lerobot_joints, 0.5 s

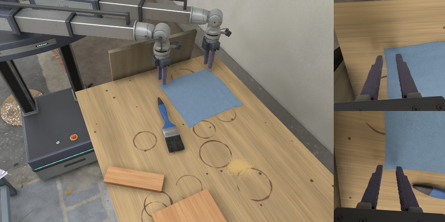R joints -56 202 231 0 -90 143, 511 527 821, 0 0 -100, 100 5 0, 27. L joints 54 165 188 0 -90 -141, 498 780 821, 1 0 -100, 100 5 1, 27. Torso joints 571. Camera 1316 160 1602, -60 29 -75, 43 90 1
{"right_j1.pos": -56.4, "right_j2.pos": 202.3, "right_j3.pos": 231.0, "right_j4.pos": 0.2, "right_j5.pos": -89.7, "right_j6.pos": 143.3, "right_grip.pos": 34, "left_j1.pos": 53.7, "left_j2.pos": 165.4, "left_j3.pos": 188.2, "left_j4.pos": 0.1, "left_j5.pos": -89.6, "left_j6.pos": -140.9, "left_grip.pos": 33, "t1.pos": 571.2}

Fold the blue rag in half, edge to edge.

{"right_j1.pos": -56.4, "right_j2.pos": 201.9, "right_j3.pos": 230.6, "right_j4.pos": 0.2, "right_j5.pos": -89.7, "right_j6.pos": 143.3, "right_grip.pos": 34, "left_j1.pos": 53.7, "left_j2.pos": 165.4, "left_j3.pos": 188.1, "left_j4.pos": 0.1, "left_j5.pos": -89.6, "left_j6.pos": -140.8, "left_grip.pos": 33, "t1.pos": 565.2}
